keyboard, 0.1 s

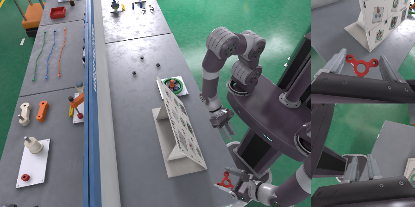R 316 863 499, 48 71 -51, -72 -1 -69, 24. L 241 859 291, -61 60 52, 65 0 76, 83. Base. Camera 974, -3 77 63, 100 4 0

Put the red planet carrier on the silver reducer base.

L> d23 w3 e1 x10
